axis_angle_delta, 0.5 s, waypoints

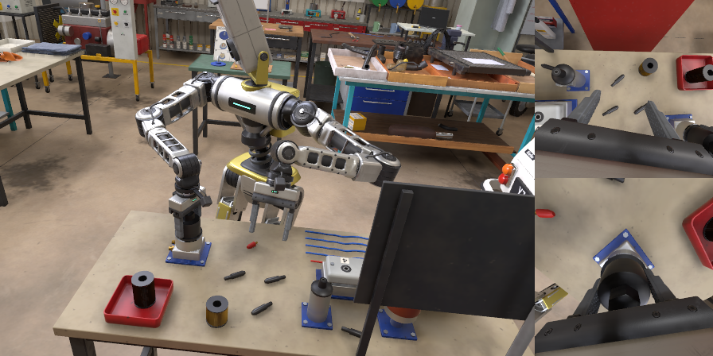R 438 82 102, -1 0 -100, 99 12 -1, 68. L 414 355 210, 41 15 -90, 34 -94 0, 78. Base. Camera 1097 807 822, -72 -50 -49, -60 80 7

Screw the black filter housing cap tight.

right position: 0.0 0.0 0.0; rotation: -0.01 0.00 -1.00 68.4; gripper: 5.8
left position: 0.0 0.0 0.0
base: 0.0 0.0 0.0
